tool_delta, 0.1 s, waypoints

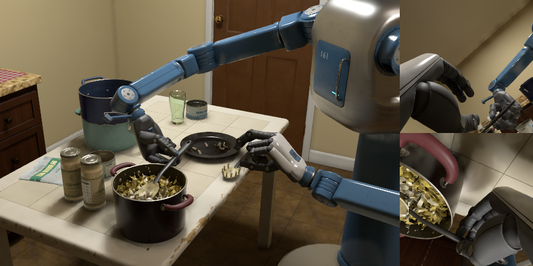R -79 680 1325, 77 7 -63, 3 99 14, 5, tips 20 50 176, 33 76 178, 6 77 177, -15 61 80, -31 60 72. L 142 625 1243, -87 31 38, 25 95 -19, 36, tips 21 -37 177, 34 -95 178, 9 -95 178, -14 -57 94, -31 -56 84. Camera 848, 0 41 91, 100 -1 0

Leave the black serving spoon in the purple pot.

R501505501500500500495t505542481i495480491m501480488r500500499l501499501 L501500500501500500500t500500499i500500500m500500499r500499500l500500500
